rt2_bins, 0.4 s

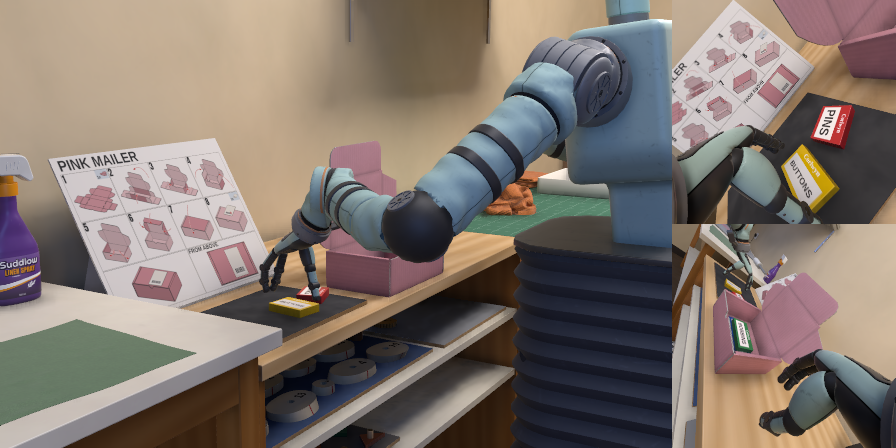R 428 -228 884, 14 11 -98, 76 63 18, 40, tips 13 13 105, 18 66 105, 4 66 105. L 498 269 806, 0 0 -100, -99 11 0, 81, tips 13 11 103, 17 -87 105, 4 -91 105. Base. Camera -341 1462 1196, 52 -83 -19, -85 -53 0

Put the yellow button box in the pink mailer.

0 128 128 128 128 128 128 127 128 128 128 128 128 128 128 128 128 128 127 128 128 128 128 0 128 128 128 128 128 128 128 128 128 128 128 128
